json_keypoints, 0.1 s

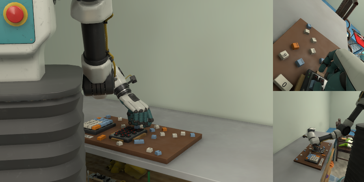R 421 -359 42, -3 -4 -100, -69 -72 5, 13, tips 16 28 104, 18 67 108, 7 44 74, -10 40 66, -22 39 60. Base. Camera -856 -181 485, 97 -12 -22, -13 -99 -1
{"arm": {"points": [424.7, -354.3, 162.2, 432.6, -347.0, 41.6, 410.0, -370.6, 43.1], "thumb": [15.9, 27.6, 104.3], "index": [17.5, 67.1, 108.0], "middle": [6.5, 43.6, 74.2], "ring": [-9.5, 40.0, 66.2], "little": [-21.5, 39.3, 59.5]}, "base": [0.0, 0.0, 0.000]}

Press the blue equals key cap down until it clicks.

{"arm": {"points": [423.2, -357.0, 167.0, 430.6, -348.9, 46.2, 406.0, -374.6, 48.2], "thumb": [18.4, 25.1, 107.9], "index": [16.9, 66.9, 107.5], "middle": [6.6, 43.6, 74.3], "ring": [-9.5, 40.1, 66.3], "little": [-21.4, 39.3, 59.6]}, "base": [0.0, -0.1, 0.000]}
